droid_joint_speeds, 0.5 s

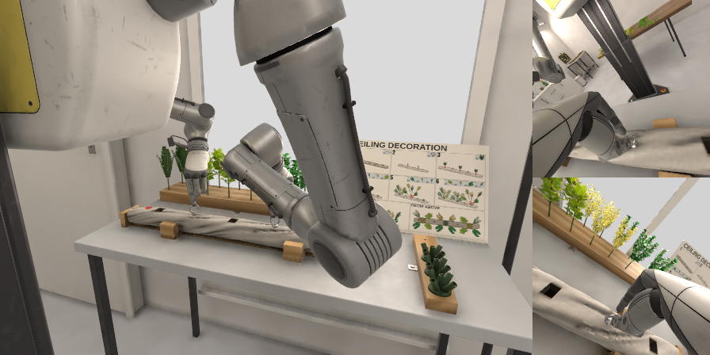R joints 13 21 -41 111 -6 -86 58, 555 -161 70, -1 -1 -100, 98 -19 0, 0, tips 17 40 134, 17 64 135, 7 47 80, -11 43 71. L joints 67 29 -82 71 113 -81 -109, 579 97 72, 1 1 -100, 92 40 1, 1, tips 17 -38 134, 17 -63 135, 7 -47 80, -11 -44 71. Torso joints 889. Base. Camera -234 -334 397, 93 24 -27, 24 -97 0

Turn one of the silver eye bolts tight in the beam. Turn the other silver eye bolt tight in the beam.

[0.38, 0.76, -0.29, 0.03, 1.59, 1.03, -1.64, 0.99, 0.000, 0.000, 0.000, 0.000, 0.000, 0.000, 0.000, 0.000, 0.000, 0.000, 0.000, 0.000, -0.08, 0.52, -0.26, 0.81, -0.44, 1.48, 2.04, 0.98, 0.000, 0.000, 0.002, 0.000, 0.000, 0.000, 0.000, 0.000, 0.000, 0.000, 0.000, 0.000, 0.001, 0.000, 0.000, 0.000]
